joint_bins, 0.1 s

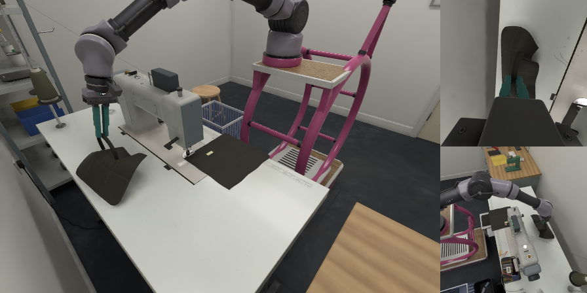R joints 4 66 -16 57 10 52 51, 1033 -233 925, 27 0 -96, -96 -4 -27, 10. Camera 1191 431 1287, -58 -56 -59, -69 72 -1

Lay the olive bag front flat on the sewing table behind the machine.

128 128 128 135 127 129 127 0
